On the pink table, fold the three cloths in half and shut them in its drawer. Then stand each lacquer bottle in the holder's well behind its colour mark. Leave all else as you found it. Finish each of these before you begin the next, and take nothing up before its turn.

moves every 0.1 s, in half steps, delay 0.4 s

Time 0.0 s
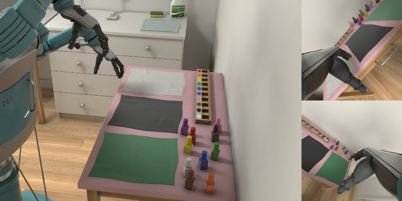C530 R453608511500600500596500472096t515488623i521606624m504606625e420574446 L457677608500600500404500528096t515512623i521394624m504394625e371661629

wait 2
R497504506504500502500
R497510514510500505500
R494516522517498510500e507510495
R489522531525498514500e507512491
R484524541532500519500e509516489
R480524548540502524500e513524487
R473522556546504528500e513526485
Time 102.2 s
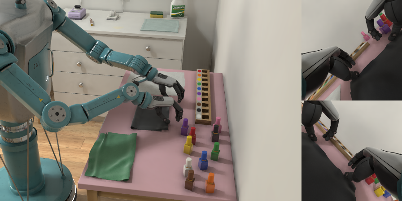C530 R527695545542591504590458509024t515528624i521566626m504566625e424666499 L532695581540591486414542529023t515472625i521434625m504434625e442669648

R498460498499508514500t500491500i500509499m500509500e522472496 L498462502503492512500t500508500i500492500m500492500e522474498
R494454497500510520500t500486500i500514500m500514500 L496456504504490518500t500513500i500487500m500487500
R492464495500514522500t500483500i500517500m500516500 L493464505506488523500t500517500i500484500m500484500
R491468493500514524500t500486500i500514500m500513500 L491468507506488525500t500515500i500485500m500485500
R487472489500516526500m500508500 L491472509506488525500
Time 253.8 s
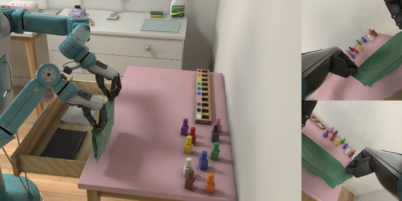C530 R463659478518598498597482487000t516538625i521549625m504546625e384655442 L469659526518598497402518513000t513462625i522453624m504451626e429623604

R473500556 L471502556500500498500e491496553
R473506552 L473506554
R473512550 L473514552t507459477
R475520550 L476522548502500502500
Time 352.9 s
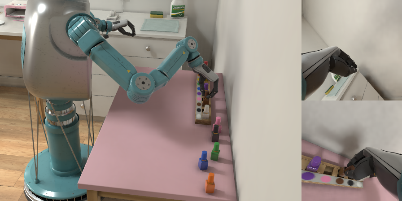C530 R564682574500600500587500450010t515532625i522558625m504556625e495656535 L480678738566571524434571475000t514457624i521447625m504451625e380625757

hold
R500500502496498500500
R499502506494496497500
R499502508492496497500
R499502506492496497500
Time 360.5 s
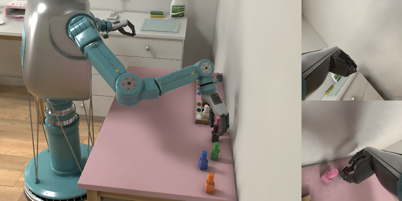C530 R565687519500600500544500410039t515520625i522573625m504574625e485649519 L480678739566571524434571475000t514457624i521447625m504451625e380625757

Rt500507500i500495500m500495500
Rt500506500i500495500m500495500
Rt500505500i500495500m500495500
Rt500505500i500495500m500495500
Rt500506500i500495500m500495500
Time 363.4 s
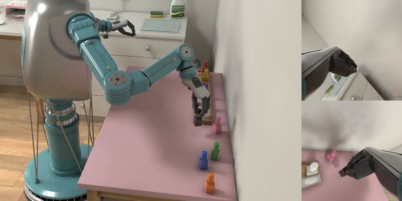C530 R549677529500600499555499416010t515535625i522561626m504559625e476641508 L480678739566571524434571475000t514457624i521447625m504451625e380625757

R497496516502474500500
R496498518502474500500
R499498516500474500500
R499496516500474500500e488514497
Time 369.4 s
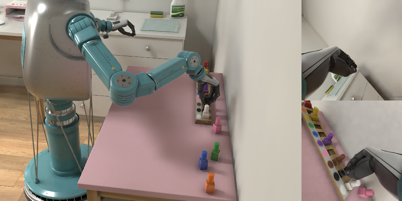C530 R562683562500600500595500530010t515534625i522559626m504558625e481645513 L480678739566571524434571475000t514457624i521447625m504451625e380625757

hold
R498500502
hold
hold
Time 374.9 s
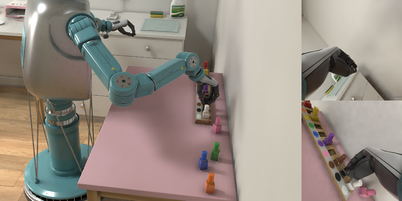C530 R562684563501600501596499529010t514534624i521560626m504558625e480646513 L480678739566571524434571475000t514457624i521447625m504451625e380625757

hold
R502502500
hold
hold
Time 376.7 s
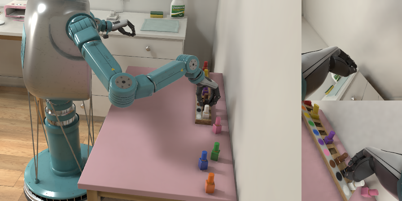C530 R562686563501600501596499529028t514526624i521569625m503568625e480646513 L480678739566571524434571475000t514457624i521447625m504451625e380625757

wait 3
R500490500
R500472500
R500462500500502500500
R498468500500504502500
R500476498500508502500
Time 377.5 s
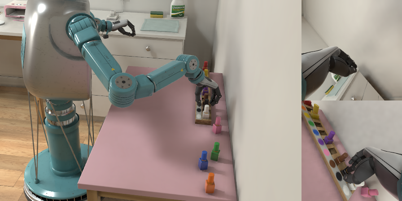C530 R562686563501600501596499529039t514520624i521574626m504573625e480646513 L480678739566571524434571475000t514457624i521447625m504451625e380625757

R502480496500514500500
R503484492500518500500
R503486490500520500500
R503486486500520500500
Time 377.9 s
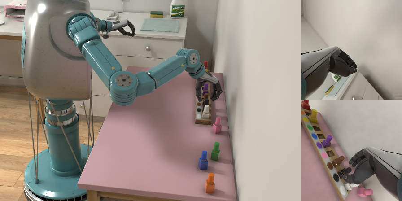C530 R562680563501600501596499527039t514520624i521574626m504573625e481644513 L480678739566571524434571475000t514457624i521447625m504451625e380625757

R504488482500522500500
R506490478498522500500
R506490478500524500500
R506494476500524502500
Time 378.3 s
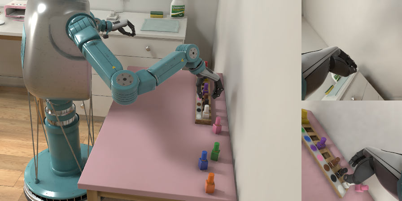C530 R562676562501600501599499515039t514520624i521574626m504573625e482644513 L480678739566571524434571475000t514457624i521447625m504451625e380625757

R506496476500524502500
R506498478500526500500
R506498478498526500500
R504500480498526500500
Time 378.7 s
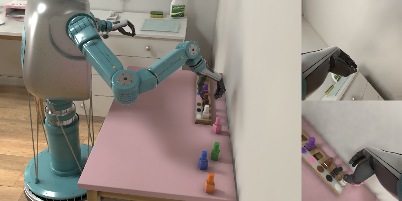C530 R563674558501600500600499501039t514520624i521574626m504573625e483644514 L480678738566571524434571475000t514457624i521447625m504451625e380625757

R504500480500526500500
R506500480500528500500
R506500480500528500500
R506500480500528500500
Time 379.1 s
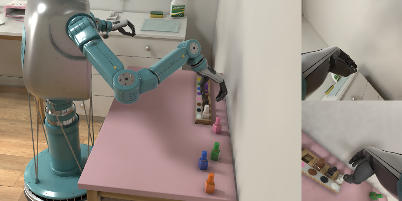C530 R565673553500600500598500480039t514520624i521574626m504573625e484644515 L480678739566571524434571475000t514457624i521447625m504451625e380625757

R506500480500526500500
R506500480498526500500
R504502478498528500500
R504500480500528500500
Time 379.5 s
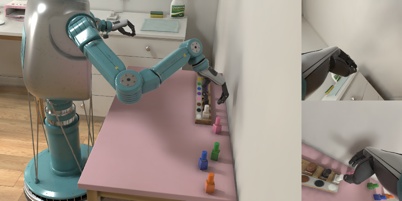C530 R566673548500600500592500461039t514520624i521574626m504573625e485645517 L480678739566571524434571475000t514457624i521447625m504451625e380625757

R506500480500526500500
R506500480500526500500
R506502478500526500500
R506504476498526500500
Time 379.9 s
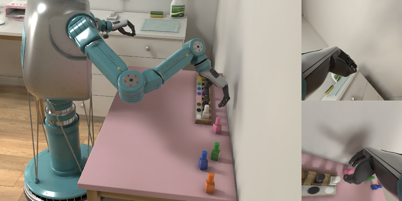C530 R567673545500600500584500445039t514520624i521574626m504573625e488646519 L480678739566571524434571475000t514457624i521447625m504451625e380625757

R506506476498524500500
R506510478500524500500
R506510478500522500500
R506510482500522500500
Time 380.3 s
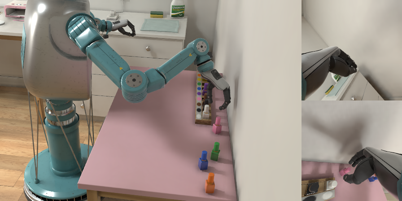C530 R568673540500600501570501428039t514520624i521574626m504573625e490647522 L480678739566571524434571475000t514457624i521447625m504451625e380625757

R503514486500522500500e509498509
R503516488498520500500
R501514490498518500500
R500518496500514500500
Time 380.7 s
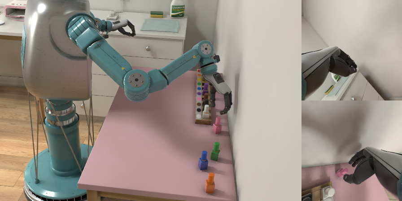C530 R569675535500600500556500417039t514520624i521574626m504573625e492648525 L480678739566571524434571475000t514457624i521447625m504451625e380625757

R500528500500508500500
R500536500
R500542500
R500532500
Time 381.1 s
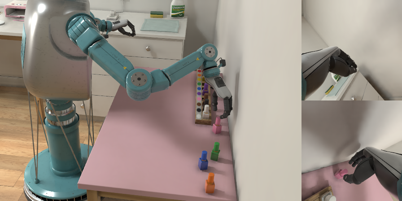C530 R570678532500600500543500410039t514520624i521574626m504573625e494648527 L480678738566571524434571475000t514457624i521447625m504451625e380625757

R500518500
hold
hold
hold
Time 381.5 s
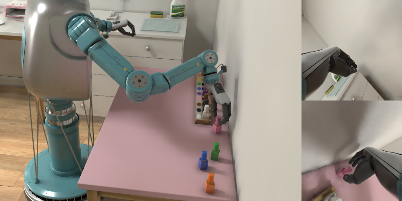C530 R570685532500600500539500408039t514520624i521574626m504573625e493651528 L480678739566571524434571475000t514457624i521447625m504451625e380625757

R500498502t501505501i500494500m500496501
hold
R500500502i500494500m500495500
Rt500505500i500494500m500494500
Rt500506500i500494500m500494500
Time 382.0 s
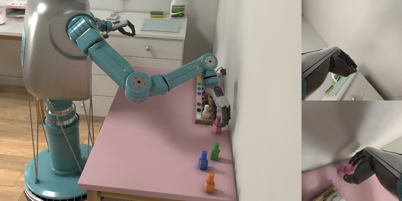C530 R570687532500600500540500408039t514520624i521573626m504573625e493652528 L480678739566571524434571475000t514457624i521447625m504451625e380625757

Rt500506500i500494500m500494500
Rt500505500i500494500m500494500
Rt500506500i500494500m500494500
Rt500506500i500493500m500494500
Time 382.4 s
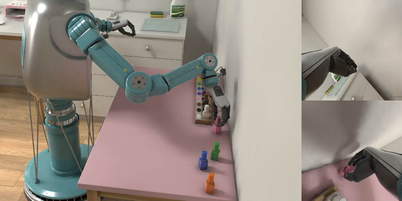C530 R570687532500600500540500408027t515525625i521566626m504568626e493652528 L480678739566571524434571475000t514457624i521447625m504451625e380625757

Rt500501499i500499499m500494499
Rt500506498i499495498m500498498
Rt501513496i499492497m500497498
Rt501518495i499490497m500497498
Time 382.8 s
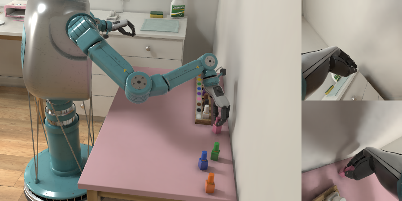C530 R570687532500600500540500408013t515532625i521559626m504559626e493652528 L480678739566571524434571475000t514457624i521447625m504451625e380625757

Rt501514496i499491497
hold
R500496500
R500484500
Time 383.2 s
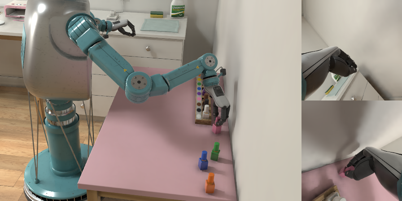C530 R570687532500600500540500408011t515532625i521558626m504558625e493652528 L480678739566571524434571475000t514457624i521447625m504451625e380625757

R500470500t502514496
R494468501500494500500i500490497m500495498
R485474507500488500500i500490496
R469480513500484500500
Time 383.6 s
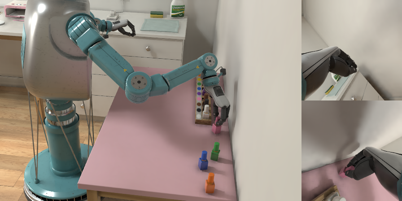C530 R570687532500600500540500408010t515533625i521558626m504558626e493652528 L480678739566571524434571475000t514457624i521447625m504451625e380625757

R456482522500482500500t501515495i499490496
R441484531500480500500t502516495
R432486536502478502500t502517494i499490496m501494497
R434488540502476502500t501516495i499492497m501492497
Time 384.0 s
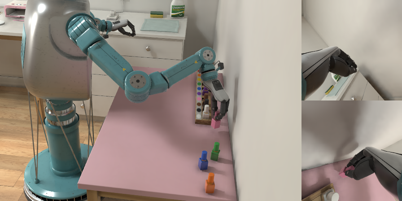C530 R568681533500600500545500411010t515533625i522557626m504558625e492650526 L480678739566571524434571475000t514457624i521447625m504451625e380625757

R442488541500476502500m501490495e473476465
R460490541500476502500t498512496i499498500m501488495e486468473
R478492540502476502500t498509497i499496499m501489495e495478486
R490492547502474500500
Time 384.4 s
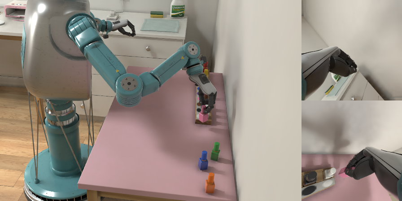C530 R557678539500600500556500417006t516536624i521553624m503560626e485650519 L480678739566571524434571475000t514457624i521447625m504451625e380625757

R495492552500474500500t497505498i500498499m501491496
R501494556500474500500t497506498
R505496557502472502500
R507496551502472500500
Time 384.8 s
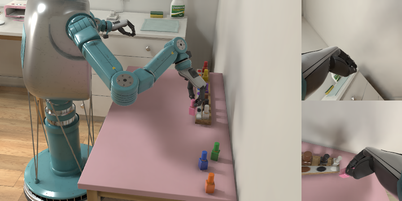C530 R548675549500600500572500430002t517538624i520550623m504560626e481645514 L480678739566571524434571475000t514457624i521447625m504451625e380625757

R508498547500472500500
R508500543500474500500t497506499i500501501m500492497
R509502539502474500500t497504499i500502501m500493497
R509500537502474500500
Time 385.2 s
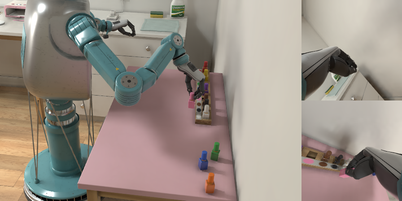C530 R548674560500600500584500446003t517536624i521549623m505560626e484647517 L480678739566571524434571475000t514457624i521447625m504451625e380625757

R509500537500474500500
R509502539500474500500t498506498
R511502539500476500500
R514502541498482498500
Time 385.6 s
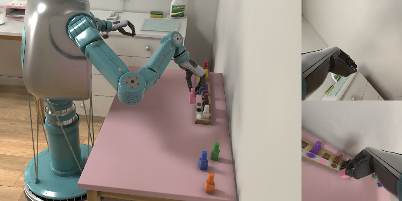C530 R550674568500600500592500461005t516535625i521550624m504559626e487649520 L480678739566571524434571475000t514457624i521447625m504451625e380625757

R520502544496486496500
R532506543494490495500
R543508540493494493500
R544512528491496491500
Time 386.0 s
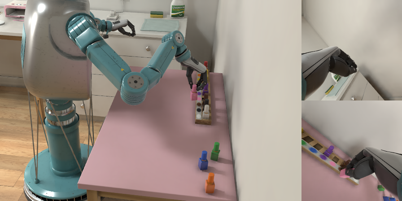C530 R552675578500600500598500481005t515535625i521551624m504559626e489650524 L480678738566571524434571475000t514457624i521447625m504451625e380625757

R539514518489498491500t498507498i500499500m500493497
R527520508491498493500t498509497i500498499m500492497
R514524503494500495500t498507498m500493497
R504518500t498505498i500501500
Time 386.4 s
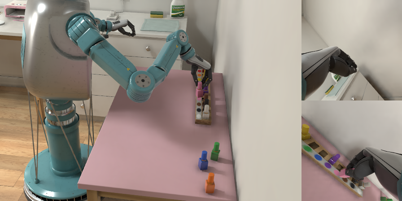C530 R559676586504600495599496488005t516535625i521551624m504559626e495653532 L480678739566571524434571475000t514457624i521447625m504451625e380625757

hold
R500500500500500498500m501493497
hold
hold
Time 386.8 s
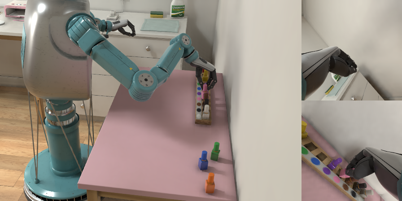C530 R564680588508599489599491489004t515536624i521549623m504559626e497655537 L480678739566571524434571475000t514457624i521447625m504451625e380625757

R502500500500508500500
R504500502498514500500
R506500505498520500500
R505500507498524500500
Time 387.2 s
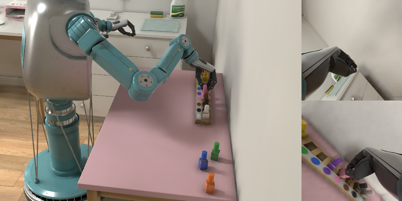C530 R565681588509599489599490489005t515535624i521551624m504559626e496655537 L480678739566571524434571475000t514457624i521447625m504451625e380625757

R505500507498526500500e517498534
R505500507498526500500
R506500505498522500500
R504500504498518500500
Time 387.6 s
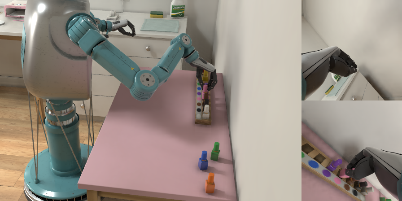C530 R565681588507599487597490478005t515535624i521551624m504559626e498656540 L480678739566571524434571475000t514457624i521447625m504451625e380625757

R502500502498510500500
R500500502498504500500
R500500498
hold
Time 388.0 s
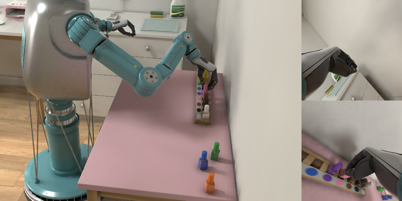C530 R566681589505599485592490463005t515535624i521551624m504559626e501656547 L480678739566571524434571475000t514457624i521447625m504451625e380625757

hold
hold
R500502498498504500500
R500506498496508500500
R500508500
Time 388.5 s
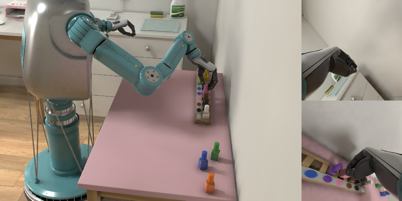C530 R567681589504599484590489458005t515535624i521551624m504559626e502656549 L480678738566571524434571475000t514457624i521447625m504451625e380625757

hold
R498504502502500502500
R498504502504500504500
R500504498507500507500i500499500
R503506494511500509500t498508498i500498500m500493497
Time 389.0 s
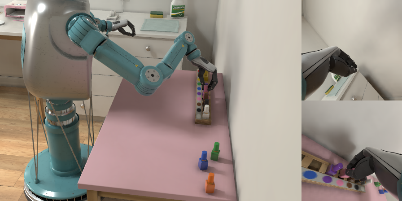C530 R567682589504598482589488455005t515535624i521551624m504559626e502656551 L480678739566571524434571475000t514457624i521447625m504451625e380625757

R505508490513500509500t499510497i500497499m500492497
R507510491513500509500t499511497i500497499
R505510494509500507500t499513496i500497498m501491496
Rt499513496i500497498
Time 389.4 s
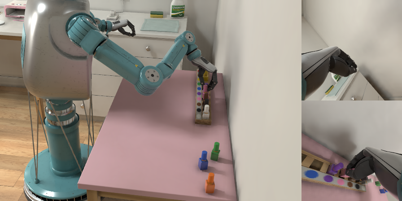C530 R566682589502599485589492455005t515535624i521551624m504559626e502656551 L480678739566571524434571475000t514457624i521447625m504451625e380625757

Rt498512496
hold
hold
R498502498
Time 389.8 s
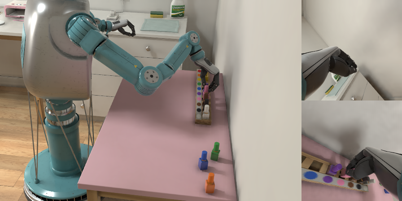C530 R568682588496600493589500454002t516537624i521548623m504558625e502656549 L480678739566571524434571475000t514457624i521447625m504451625e380625757

R500498500
R500498502500502500500
R498498504500504500500t497509497i500499500
R497498506t497505498i500502501m500493497
R497498506t498503499i500502501m500494498
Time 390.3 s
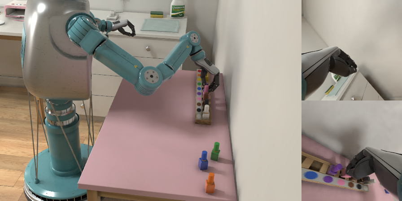C530 R567682588496600493589501454001t516537624i521548622m504558625e502656549 L480678739566571524434571475000t514457624i521447625m504451625e380625757

Rt503504499i500499500m500502502
Rt502498502i500503502m500503503
Rt501501501i500500501m500499502
Rt501502501i500499501m500497501
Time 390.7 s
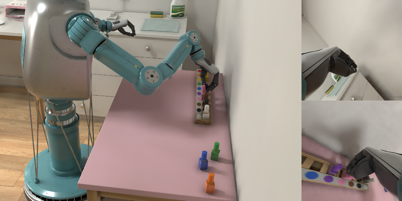C530 R567682589495600493588501453000t513540623i521549623m504552622e502656550 L480678739566571524434571475000t514457624i521447625m504451625e380625757

Rt501502500i500499500m499500500
Rt501507498i499495498m500498499
Rt501513496i499491497m500496498
R500498500t502515495i499490496
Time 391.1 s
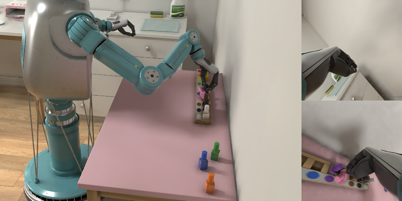C530 R567682589495600493588501453000t515539624i521552625m504554625e502656550 L480678739566571524434571475000t514457624i521447625m504451625e380625757

R498490500499500494500t502506497i500497498m500502499
R498482502497500488500t501491500i500510501m500510501
R498480502497498484500t501481501i501517501m500515501
R498482502496498482500t500481501i501516501m500516501
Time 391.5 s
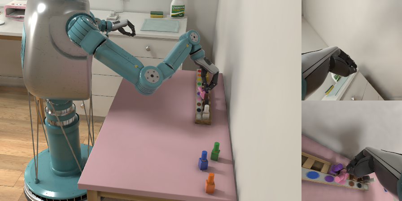C530 R567682589495600493588501453000t514543624i521551626m504550624e502656550 L480678739566571524434571475000t514457624i521447625m504451625e380625757

R494488501496500480500i500511499m500511500
R490492501496500478500t500495500
R484496505494498475500
R477498506494498473500
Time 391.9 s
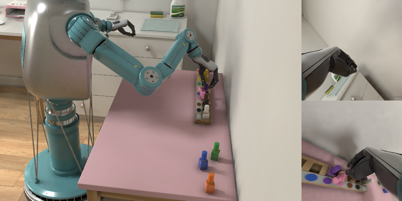C530 R567678589505600492588492454016t515532624i522563626m504562625e502656549 L480678739566571524434571475000t514457624i521447625m504451625e380625757

R473500508494500473500
R471500507494500473500
R471502509492498473500
R473502508492498473500
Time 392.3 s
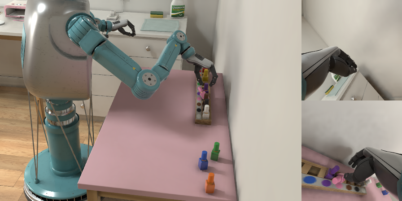C530 R565677590522597488586475455032t515523624i522570625m504570625e499658546 L480678738566571524434571475000t514457624i521447625m504451625e380625757

R477504508494500473500
R479508508494500473500
R483512513494498473500e490510497
R487516513494498475500
